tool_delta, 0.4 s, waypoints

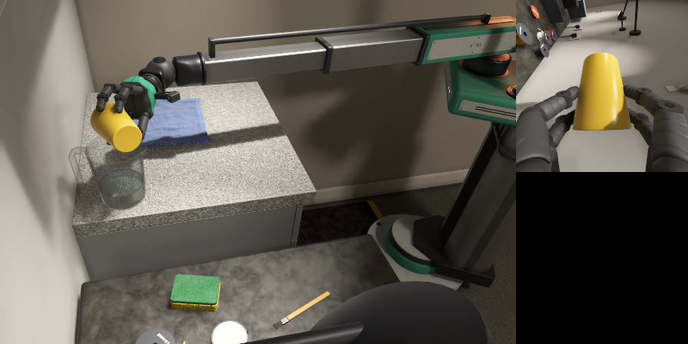R -257 459 689, -18 -3 -98, -10 -99 5, 55, tips 19 -36 147, 18 35 146, -18 37 146, -18 -38 146. Camera 1559, 4 63 77, 100 -6 0

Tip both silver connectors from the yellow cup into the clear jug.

R492501495499499535486t500512498i500483496m500485497r500517497
